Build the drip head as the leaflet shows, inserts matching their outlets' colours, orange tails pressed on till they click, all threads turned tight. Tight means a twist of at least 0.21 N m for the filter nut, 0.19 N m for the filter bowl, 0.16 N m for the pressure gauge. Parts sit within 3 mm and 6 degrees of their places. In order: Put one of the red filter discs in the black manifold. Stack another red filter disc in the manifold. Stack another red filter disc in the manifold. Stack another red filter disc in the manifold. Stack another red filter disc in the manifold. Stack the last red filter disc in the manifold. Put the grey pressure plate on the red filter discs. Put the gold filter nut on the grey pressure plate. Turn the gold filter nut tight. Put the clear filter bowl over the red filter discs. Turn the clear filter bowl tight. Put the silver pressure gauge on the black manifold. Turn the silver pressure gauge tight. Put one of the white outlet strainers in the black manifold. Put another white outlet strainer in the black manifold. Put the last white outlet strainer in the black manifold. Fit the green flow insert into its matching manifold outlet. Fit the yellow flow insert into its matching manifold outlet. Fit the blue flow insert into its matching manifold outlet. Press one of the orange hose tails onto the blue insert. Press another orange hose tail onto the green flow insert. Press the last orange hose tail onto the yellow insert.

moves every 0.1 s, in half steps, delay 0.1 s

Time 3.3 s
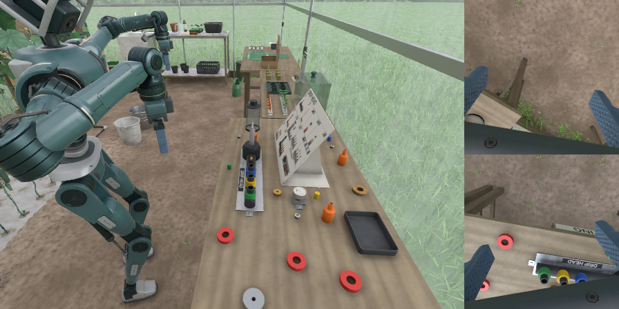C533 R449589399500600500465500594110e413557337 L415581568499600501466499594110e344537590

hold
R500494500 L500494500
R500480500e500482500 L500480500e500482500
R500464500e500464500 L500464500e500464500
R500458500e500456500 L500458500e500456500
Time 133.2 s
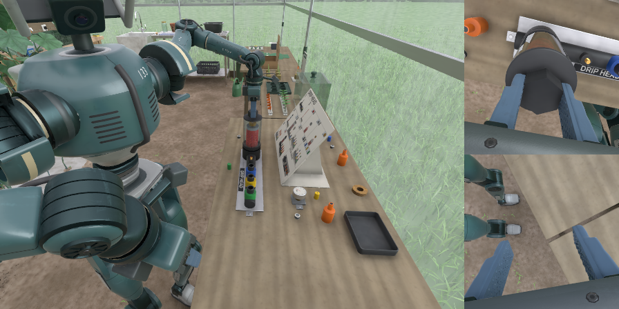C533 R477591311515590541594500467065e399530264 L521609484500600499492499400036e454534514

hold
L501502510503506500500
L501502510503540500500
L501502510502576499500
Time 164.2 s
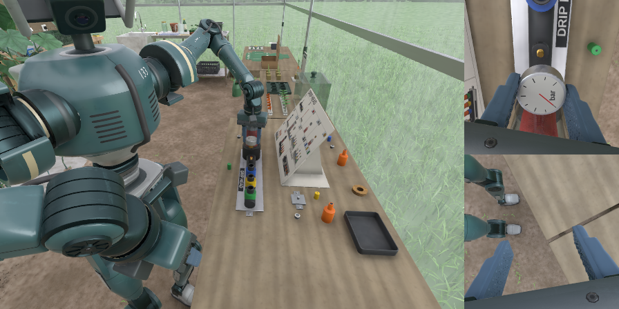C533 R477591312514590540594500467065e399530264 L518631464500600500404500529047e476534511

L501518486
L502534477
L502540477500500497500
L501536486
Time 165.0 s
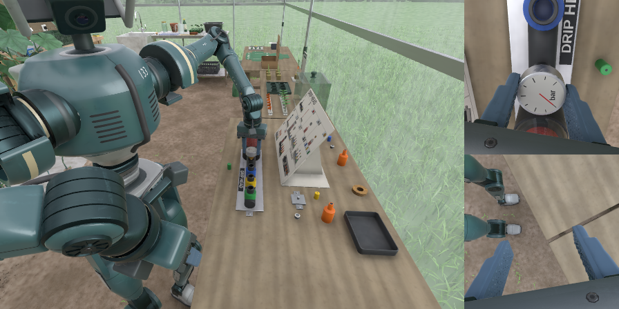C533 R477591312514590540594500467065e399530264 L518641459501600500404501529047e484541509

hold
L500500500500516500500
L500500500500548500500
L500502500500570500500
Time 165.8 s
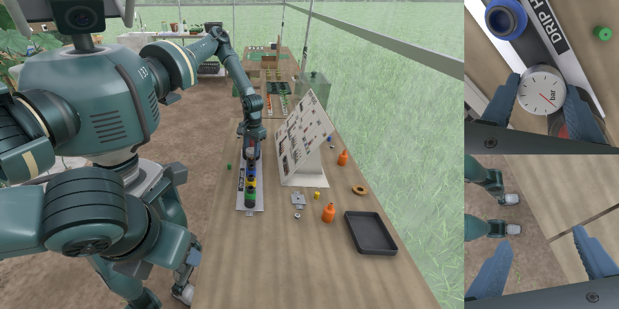C533 R477591312514590540594500467065e399530264 L518641459500600501435500576047e485541509

hold
hold
L502500499499454498510
L502500499499408498509
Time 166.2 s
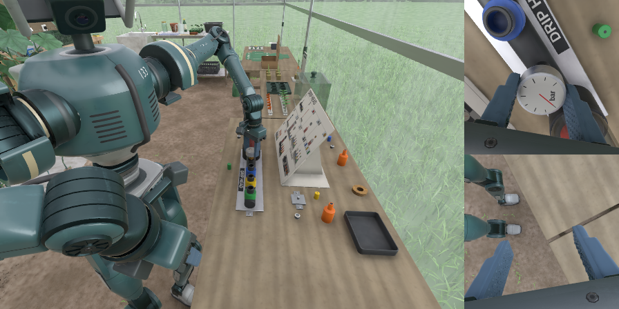C533 R477591312514590540594500467065e399530264 L518642459500600500433500574047e485541509

L500500500500392500500
L500500500500390500500
L500500500500390500500
L500500500500390500500
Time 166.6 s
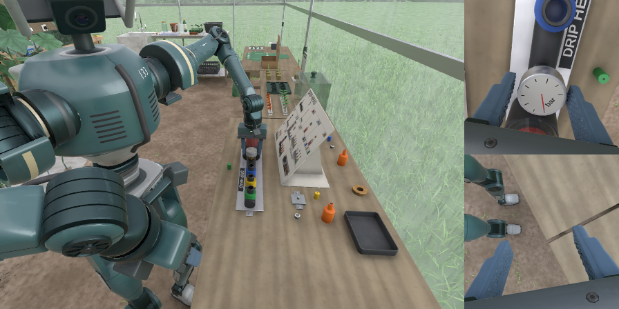C533 R477591312514590540594500467065e399530264 L519642459500600500400500493056e485541509

L500500500500390500500e495506504
L500500500500396500500
L500500500500436500500
L497502500500486500485
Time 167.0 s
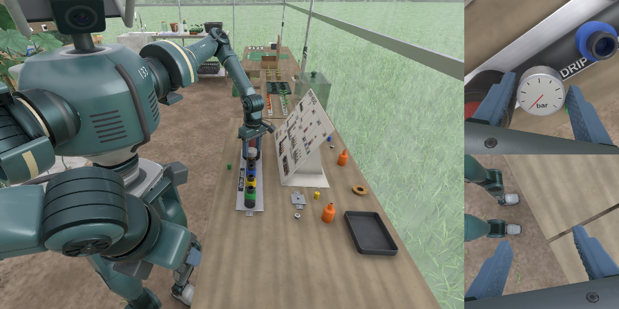C533 R477591312514590540594500467065e399530264 L519642459499600500427500432056e484542509

L500502500500542500500
L500500500500588500500
L499500498500610500500
L500500500500612500500
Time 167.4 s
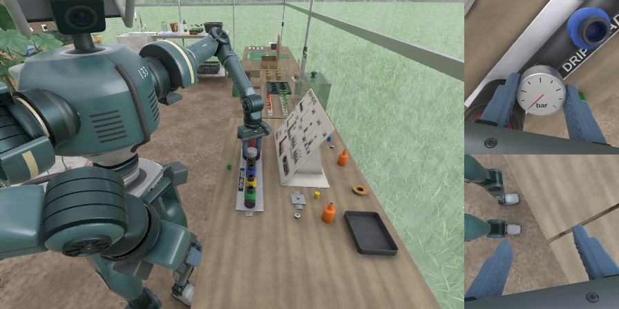C533 R477591312514590540594500467065e399530264 L518642459500600501405500468047e484542509

L500500500500612500500
L502500499500612500490
L502500499500612500500e498502501
L502500499500604500500
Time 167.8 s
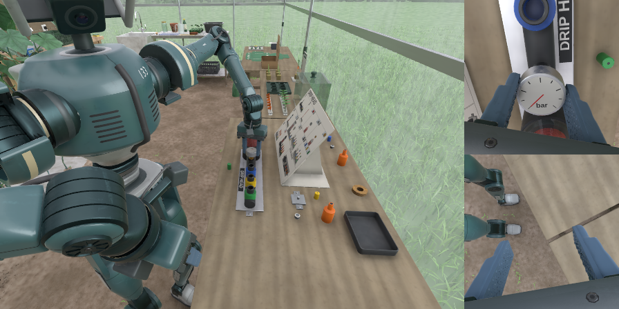C533 R477591312514590540594500467065e399530264 L518642459500600500418500558046e485541509

L502500499500564500500
L502500499500516500510
L502500499500458500509
L500500500500412500500
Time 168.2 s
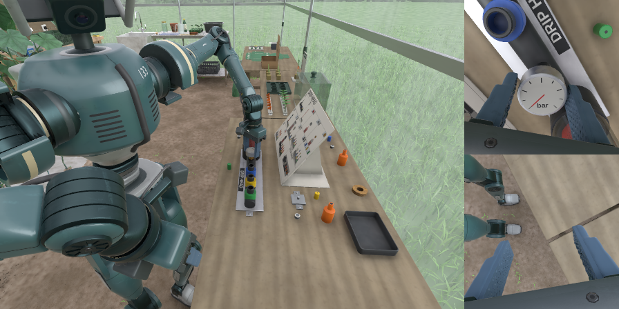C533 R477591312514590540594500467065e399530264 L519642459500600500428500569055e485541509

L498500501500392500500
L498500501500390500500
L500500500500388500500
L500500500500388500500
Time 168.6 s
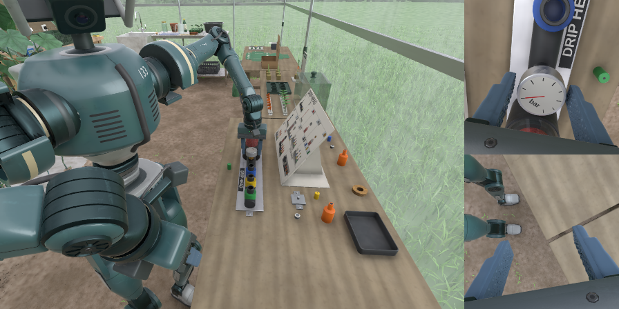C533 R477591312514590540594500467065e399530264 L518642459500600500400500505055e485541509

L500500500500390500500
L500500500500396500500e495506504
L500500500500434500500
L500500500500486500485
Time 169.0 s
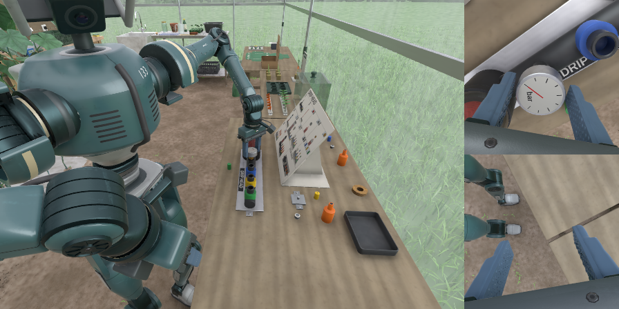C533 R477591312514590540594500467065e399530264 L518642459500600501427500432055e484542509

L500500500500544500500
L500500500500588500500
L499500498500608500500
L500500497500612500500
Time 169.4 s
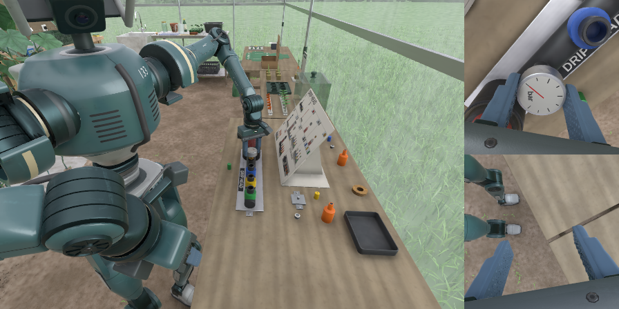C533 R477591312514590540594500467065e399530264 L518642459500600501405500468047e484542509

L500500497500612500500
L502500499500612500490
L502500499500612500500
L502500499500604500500e498500501
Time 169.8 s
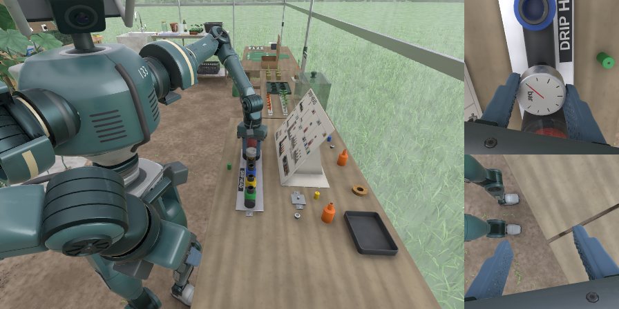C533 R477591312514590540594500467065e399530264 L518642459500600500413500549046e485541509

L502500499500564500500
L502500499500516500510
L502500499500458500509
L502500499500412500500
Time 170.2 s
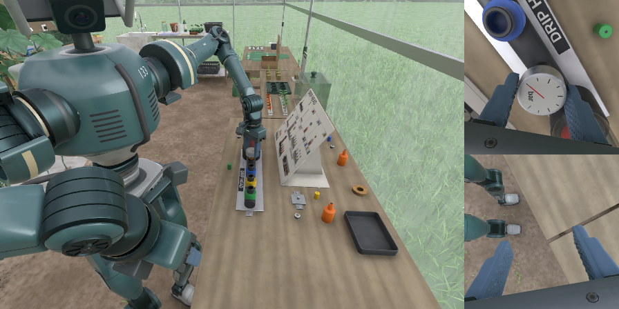C533 R477591312514590540594500467065e399530264 L519642459500600500428500569055e485541509

L500500500500392500500
L498500501500390500500
L498500501500390500500
L500500500500388500500e495506504
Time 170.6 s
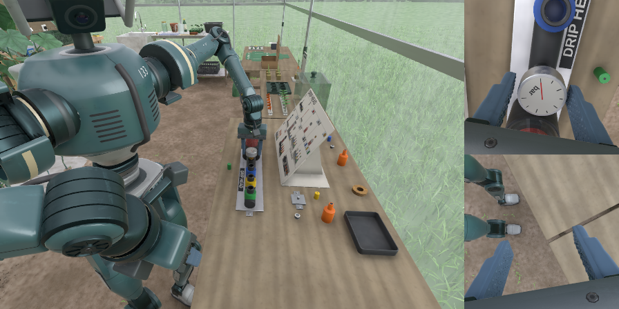C533 R477591312514590540594500467065e399530264 L518642459500600500400500505055e485541509

L500500500500388500500
L500500500500396500500
L498500501500434500500
L500500500500484500485
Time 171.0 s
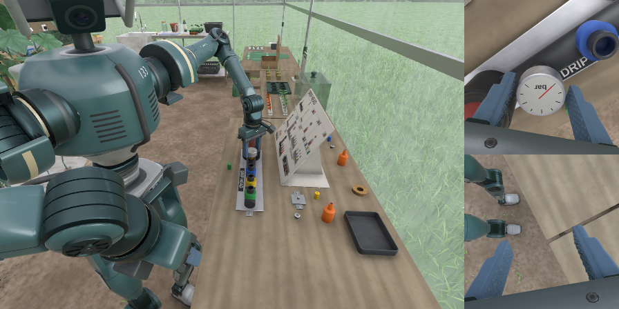C533 R477591312514590540594500467065e399530264 L518642459500600501427500432055e484542509

L500500500500544500500
L500500500500588500500
L499500498500608500500
L500500500500612500500
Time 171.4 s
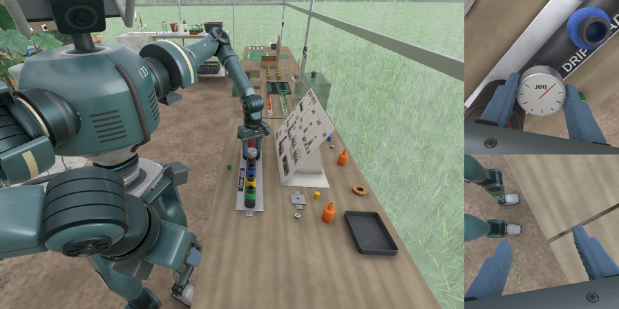C533 R477591312514590540594500467065e399530264 L518642459500600501405500468047e485542509

L500500500500614500500
L500500500500610500490e497504500
L500500500500612500500
L502500499500606500500
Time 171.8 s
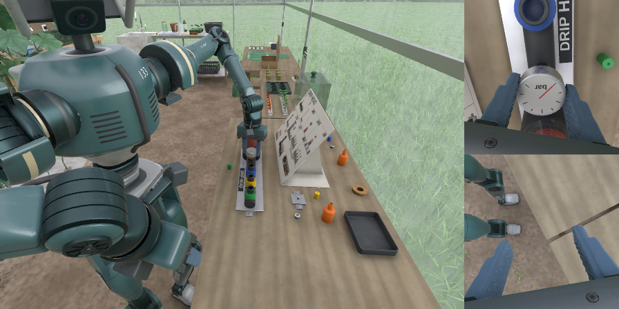C533 R477591312514590540594500467065e399530264 L518642459500600500418500557046e484541509

L502500499500566500500
L502500499500524500500
hold
hold
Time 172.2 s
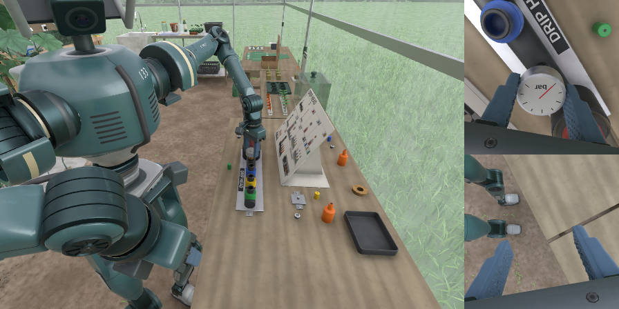C533 R477591312514590540594500467065e399530264 L518642459500600500439500579046e485541509

L502500499500452500510
L502500499500406500509
L500500500500388500500
L498500501500388500500
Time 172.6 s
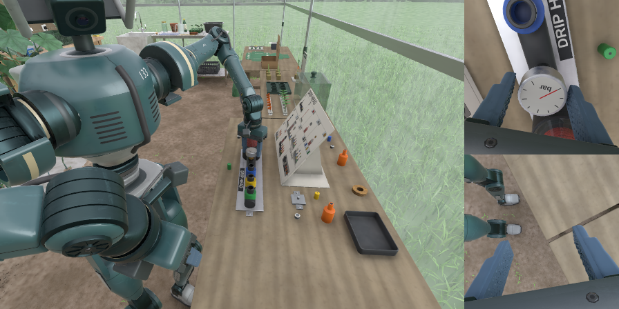C533 R477591312514590540594500467065e399530264 L518642459500600500407500536055e485541509

L500500500498388501500
L500500500498388501500
L500500500500388500500
L500500500500396500500
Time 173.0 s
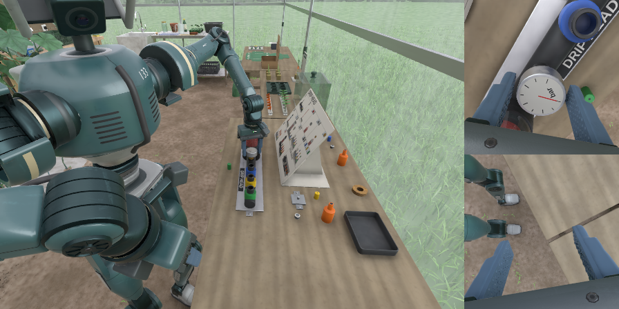C533 R477591312514590540594500467065e399530264 L518642459500600500411500454055e485541509

L500500500500436500500
L500500500500482500485
L500500500500542500500e497506503
L500500500500588500500
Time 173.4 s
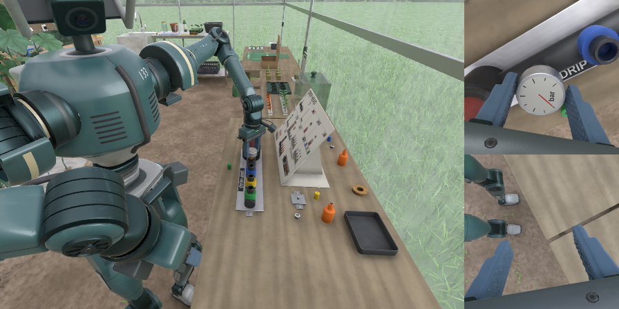C533 R477591312514590540594500467065e399530264 L518642459500600500419500442047e484542509

L499500498500608500500
L499500498500612500500
L502500499500612500500
L502500499500612500490
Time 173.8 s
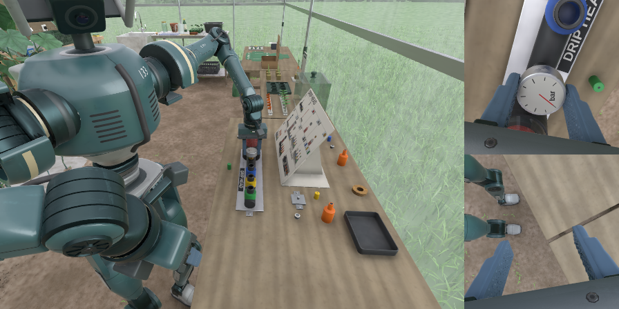C533 R477591312514590540594500467065e399530264 L518642459500600500402500519047e485541509

L502500499502612499500
L502500499502606499500
L502500499500566500500
L502500499500516500510
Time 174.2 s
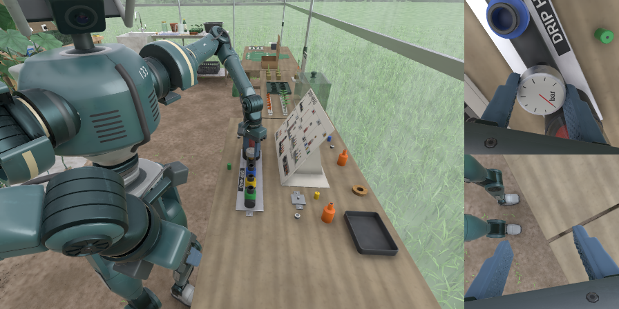C533 R477591312514590540594500467065e399530264 L518642459500600500435500576046e485541509

L502500499500456500509
L500500500500412500500
L500500500500392500500e495506504
L500500500500390500500
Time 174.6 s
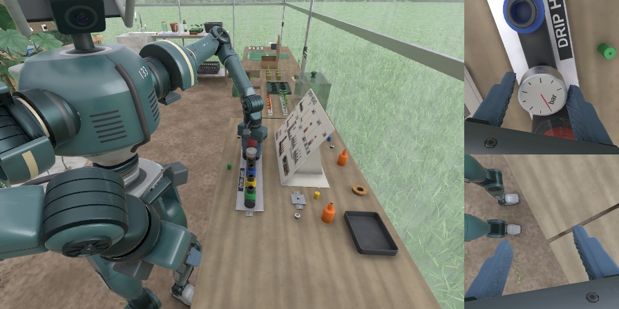C533 R477591312514590540594500467065e399530264 L518642459500600500406500535055e485541509

L500500500498388501500
L498502501498386501500
L500500500500388500500
L500500500500398500500
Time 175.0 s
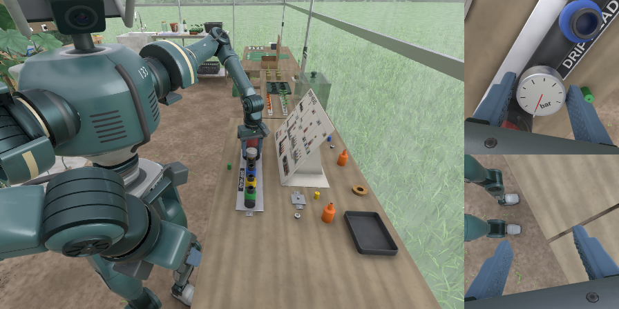C533 R477591312514590540594500467065e399530264 L518642459499600500407499463055e485542509

L500500500499436498500
L500500500500484500485
L500500500500542500500
L500500500502588499500e498502501
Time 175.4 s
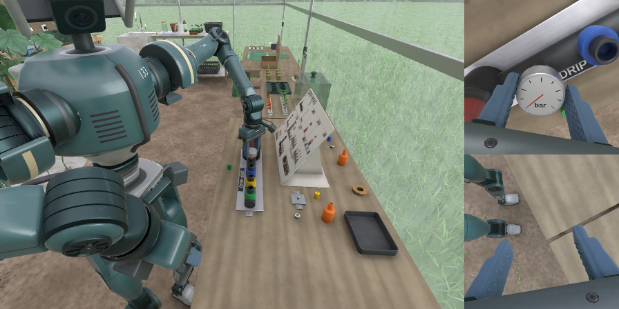C533 R477591312514590540594500467065e399530264 L518642459499600500419499441047e485541509

L499500498502610499500
L500500500500612500500
L500500500500612500500
L500500500502612499490
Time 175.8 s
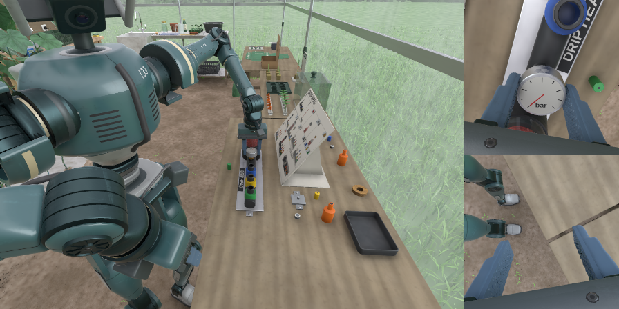C533 R477591312514590540594500467065e399530264 L518642459500600500400500509046e485541509

L502500499502612499500
L502500499502604499500
L502500499502566499500
L502500499500516500510
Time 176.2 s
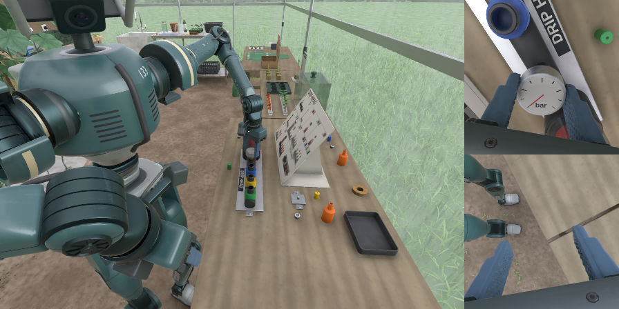C533 R477591312514590540594500467065e399530264 L518642459500600500435500576046e485541509

L502500499499458498509
L502500499499412498500e494510502
L502500499500392500500
L502500499499388498500
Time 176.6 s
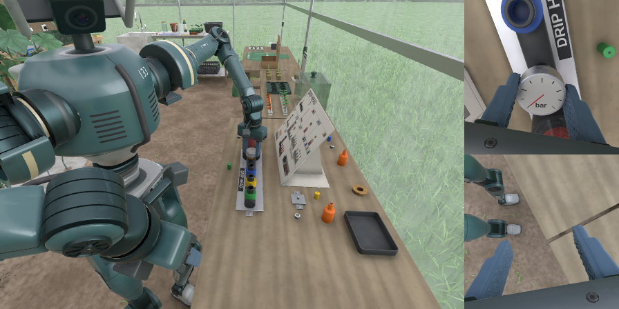C533 R477591312514590540594500467065e399530264 L518642459500600500406500535053e485542509

L500502500500388500500
L498500501498388501500
L500500500497388500500
L500500500500396500500
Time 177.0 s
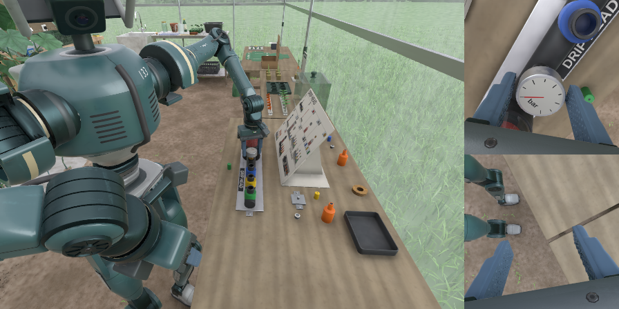C533 R477591312514590540594500467065e399530264 L518642459499600500407499464055e485542509

L500500500500436500500
L500500500500482500485
L500500500500542500500
L500500500502588499500
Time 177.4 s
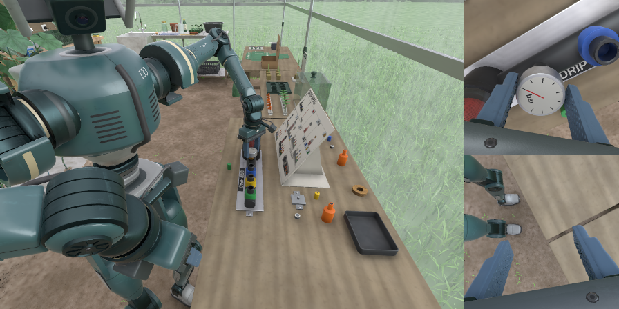C533 R477591312514590540594500467065e399530264 L518642459500600500424500435047e484542509

L499500498502610499500
L500500500500612500500
L500500500500610500500e498502501
L500500500502610499490
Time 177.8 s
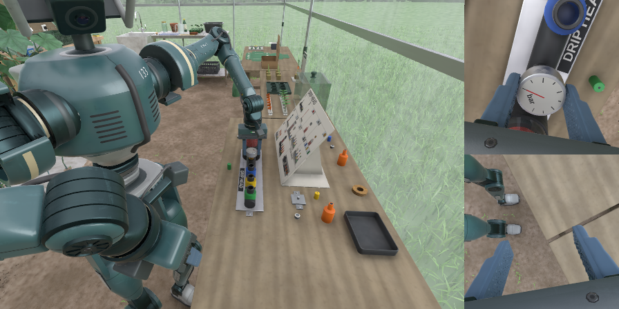C533 R477591312514590540594500467065e399530264 L518642459500600500400500509046e485541509

L502500499502612499500
L502500499502604499500
L502500499502564499500
L502500499500524500500
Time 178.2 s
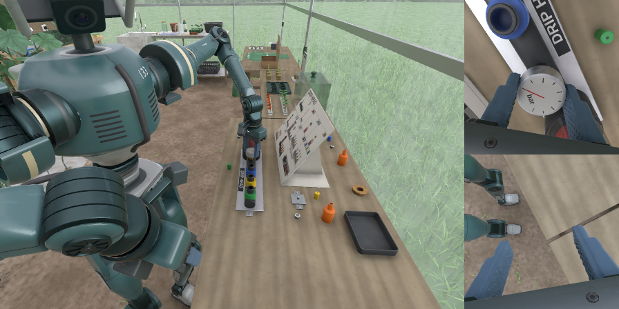C533 R477591312514590540594500467065e399530264 L518642459500600500435500576046e485541509

hold
hold
L502500499499452498510
L502500499499406498509
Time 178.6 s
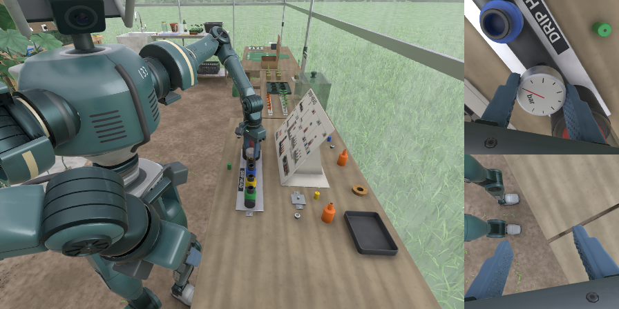C533 R477591312514590540594500467065e399530264 L518642459501600500429501570051e485541509

L500500500500390500500
L500500500500388500500
L500500500500388500500
L500500500500388500500e495508504
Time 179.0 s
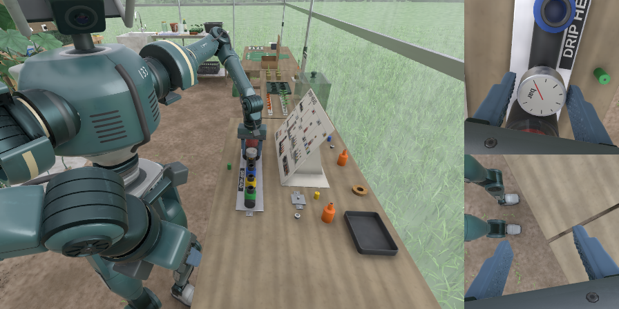C533 R477591312514590540594500467065e399530264 L518642459500600500400500505055e485541509

L500500500500388500500
L500500500499396498500
L498500501500436500500
L498500501500484500485
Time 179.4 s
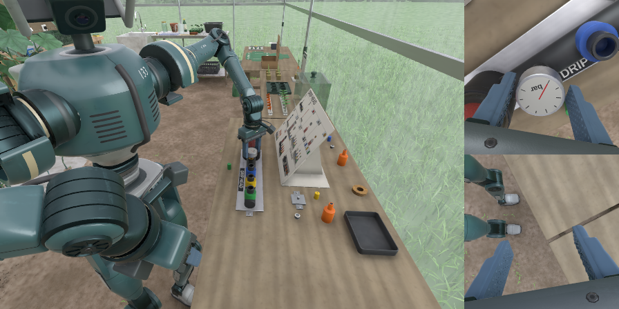C533 R477591312514590540594500467065e399530264 L518642459500600501427500432055e485542509

L500500500500542500500
L500500500500588500500
L499500498500610500500
L500500500501610502500
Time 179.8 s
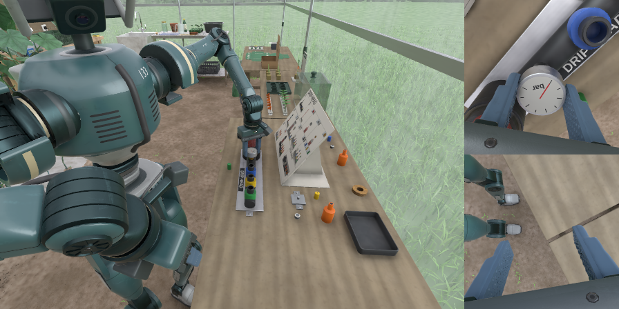C533 R477591312514590540594500467065e399530264 L518642459501600500405501467046e485542509

L500500500501612502500
L500500500500612500490
L502500499501612502500e500506500
L502500499501604502500
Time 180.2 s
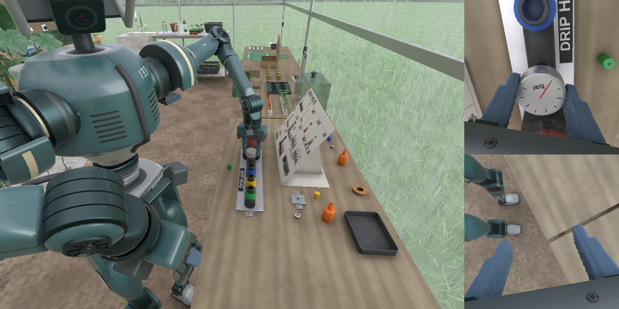C533 R477591312514590540594500467065e399530264 L518642459501600500418501557046e485541509

L502500499501566502500
L502500499500516500510
L502500499500458500509
L502500499501412502500
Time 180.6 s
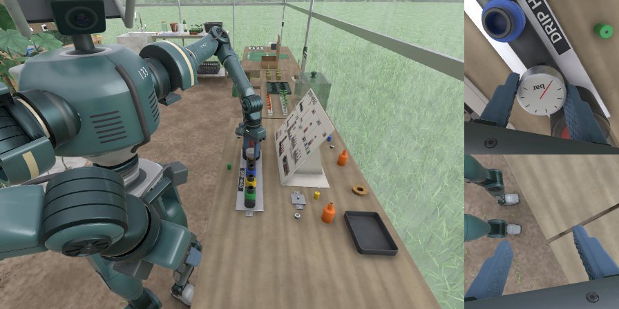C533 R477591312514590540594500467065e399530264 L518642459501600499434501575052e485541509

L500500500501390502500
L498500501500388500500
L498500501500388500500
L500500500500388500500
